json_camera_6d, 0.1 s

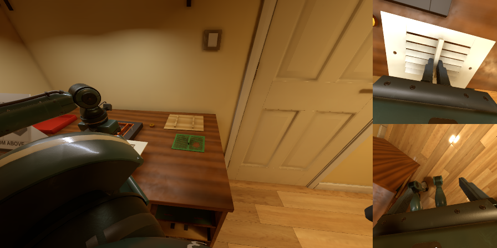R 365 177 177, 0 83 56, 71 40 -59, 110. L -288 92 470, 0 83 56, 99 9 -12, 10. Base. Head 45 34. Camera 413, 0 -83 -56
{"right": {"position": [0.365, 0.177, 0.177], "rotation": [0.708, -0.397, 0.585, 0.707, 0.397, -0.585], "gripper": 0.110}, "left": {"position": [-0.288, 0.092, 0.470], "rotation": [0.154, -0.555, 0.817, 0.988, 0.090, -0.124], "gripper": 0.010}, "base": [0.000, 0.000, 0.000], "head": [0.784, 0.595]}

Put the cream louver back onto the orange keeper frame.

{"right": {"position": [0.366, 0.177, 0.177], "rotation": [0.708, -0.397, 0.585, 0.706, 0.398, -0.586], "gripper": 0.110}, "left": {"position": [-0.288, 0.087, 0.466], "rotation": [0.153, -0.557, 0.817, 0.988, 0.088, -0.125], "gripper": 0.000}, "base": [0.000, 0.000, 0.000], "head": [0.784, 0.595]}
